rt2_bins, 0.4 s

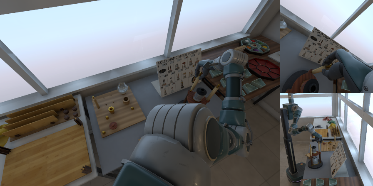R 27 -693 323, 0 0 -100, 69 -73 0, 10, tips 15 34 124, 25 55 126, 6 62 125, -10 43 56, -22 42 51. Base. Head -61 53. Camera 84 -72 844, 29 -53 -80, -88 -48 0

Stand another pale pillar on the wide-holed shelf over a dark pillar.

0 130 128 128 128 128 128 255 128 128 128 128 128 128 128 128 128 128 128 128 128 128 128 128 128 128 128 128
